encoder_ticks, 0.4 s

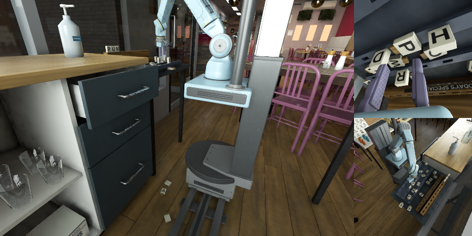R joints -2 34 -28 106 6 42 -37, 541 -182 889, 9 -13 -99, 15 98 -12, 37. Torso joints 453. Base. Camera -127 988 982, 37 -83 -42, -91 -42 3
2027,2435,1724,3259,2120,2531,1625,37,453,0,0,2048

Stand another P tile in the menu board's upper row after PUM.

1883,2514,1544,3231,2207,2598,2068,37,453,0,0,2048
